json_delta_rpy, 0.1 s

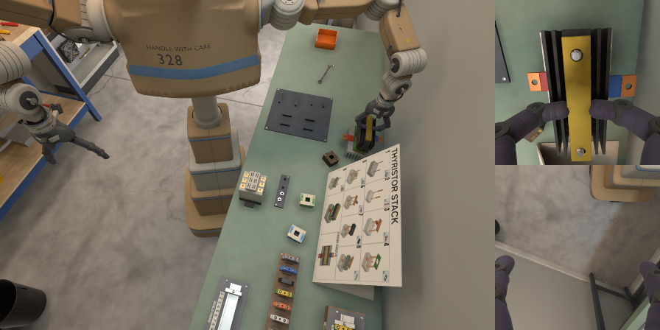R 314 -352 290, 0 0 -100, 0 100 0, 126, tips 0 -74 146, 0 74 147. L 183 627 113, 0 0 -100, 39 92 0, 16, tips 0 18 130, 0 -15 130. Base. Camera 773 87 918, -51 6 -86, 12 99 -1

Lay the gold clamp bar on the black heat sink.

{"left": {"position": {"x": 0.3, "y": 0.0, "z": -0.3}, "grip": 0.01}}
